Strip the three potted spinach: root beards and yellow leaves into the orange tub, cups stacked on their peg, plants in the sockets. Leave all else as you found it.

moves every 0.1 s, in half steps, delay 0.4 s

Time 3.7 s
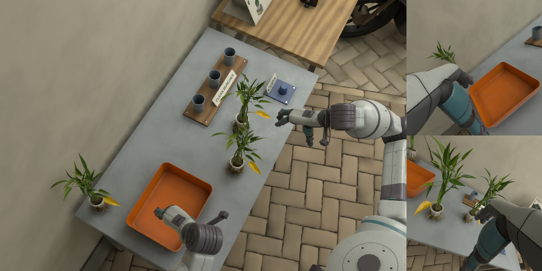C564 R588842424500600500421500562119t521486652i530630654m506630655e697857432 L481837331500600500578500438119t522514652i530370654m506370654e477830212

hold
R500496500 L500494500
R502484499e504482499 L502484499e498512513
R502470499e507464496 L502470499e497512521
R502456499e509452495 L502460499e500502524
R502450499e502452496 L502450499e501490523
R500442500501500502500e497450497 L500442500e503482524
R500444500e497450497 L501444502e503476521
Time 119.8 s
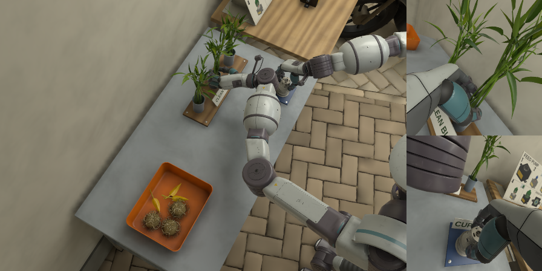C564 R595882508498600495441502581043t522526653i530590654m506588654e725804503 L515871512451549572583500556027t521468652i533421654m509419654e552844377

R500468500t500496500i500503500m500503500 L515492480t500504500i500496500m500496500
R500450500t500492500i500509500m500508500 L522488467t500508500i500492500m500491500
R500438500t500490500i500511500m500510500 L526486458t500510500i500490500m500490500
R500434500t500492500i500507500m500508500 L536478451i500492500m500492500e481522465
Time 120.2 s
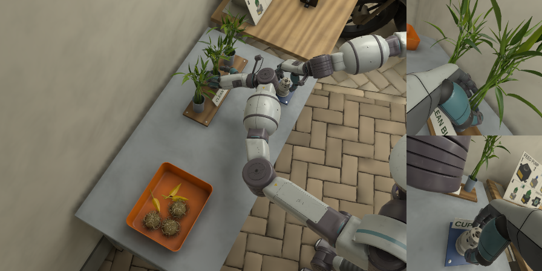C564 R595882508498600495441503581057t521519653i530597654m506596654e725804503 L515871512451549572583500556046t521476653i533410655m509410654e552844377

R500436500i500503500 L545470447i500495500e484530463
R500434500502500499500 L555462440e483524464
R501430502 L559456434e479512466
R500434500 L558456436e482502471
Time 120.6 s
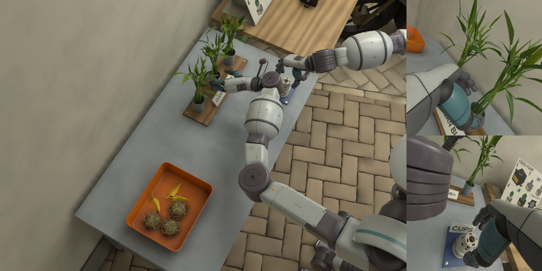C564 R595871508497600495441502581075t521511653i530607655m506605654e726802503 L520869505451549572583500556064t521485653i533400655m509400654e549845372

R500444500 L550464442e485500478
R498460501 L538472459e490500485
R501476502 L524484473e494502492
R499486503 L512492488e499500498
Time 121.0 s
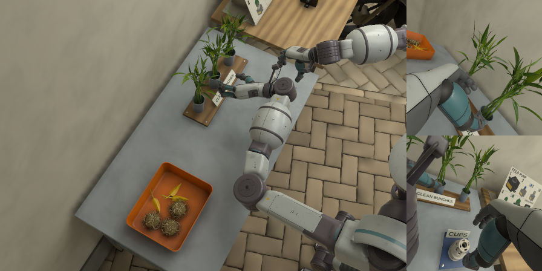C564 R595857508497600496441502581080t521508653i530608654m506608654e727799503 L531860492451549572583500556069t521487653i533397655m509397654e545850365

L505498496
hold
hold
hold
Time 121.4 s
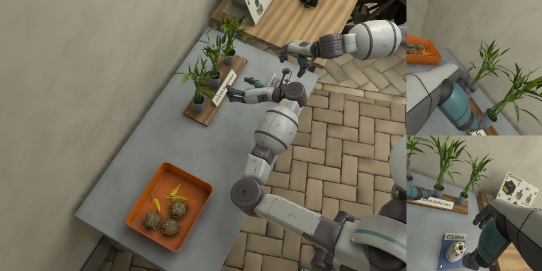C564 R595850508497600496441502581080t521508653i530608654m506608654e727797503 L538855484451549572583500556069t521487653i533397655m509397654e542850361

hold
hold
hold
hold
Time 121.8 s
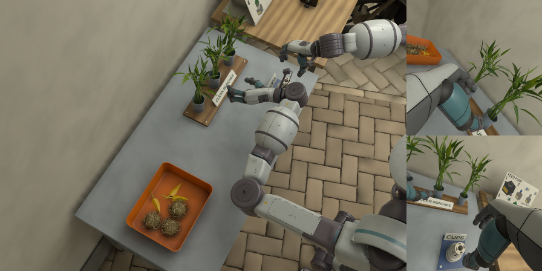C564 R595849508497600496441502581080t521508653i530608654m506608654e727797503 L538855484451549572583500556069t521487653i533397655m509397654e542850361

hold
hold
hold
hold
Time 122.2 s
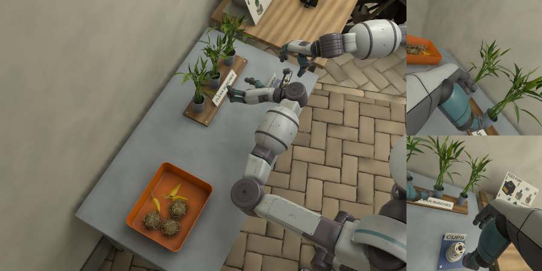C564 R595849508497600496441502581080t521508653i530608655m506608654e727797503 L538855484451549572583500556069t521487653i533397655m509397654e542850361

hold
hold
hold
hold
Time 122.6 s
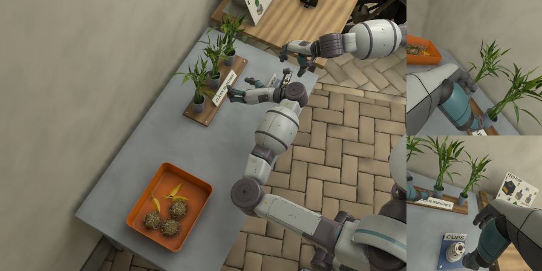C564 R595849508497600496441502581080t521508653i530608654m506608654e727797503 L538855484451549572583500556069t521487653i533397655m509397654e542850361

hold
hold
hold
hold
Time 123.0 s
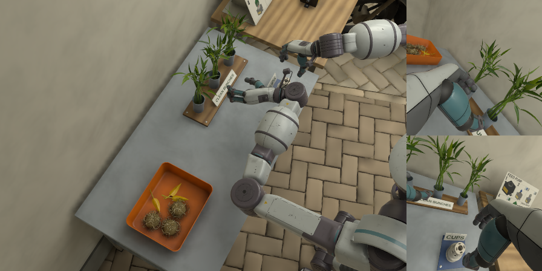C564 R595849508497600496441502581080t521508653i530608654m506608654e727797503 L538855484451549572583500556069t521487653i533397655m509397654e542850361

hold
hold
hold
hold
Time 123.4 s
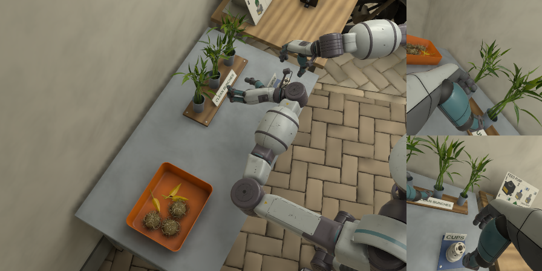C564 R595849508497600496441502581080t521508653i530608654m506608654e727797503 L538855484451549572583500556069t521487653i533397655m509397654e542850361

done
